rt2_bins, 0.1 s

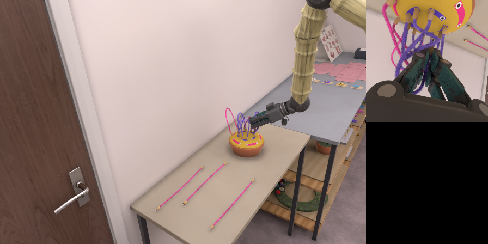R 777 -260 172, 81 26 -53, -28 96 5, 6. Base. Camera 281 865 847, 56 -68 -48, -79 -61 -8

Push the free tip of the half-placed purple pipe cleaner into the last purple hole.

0 134 131 120 125 127 130 255 128 128 128
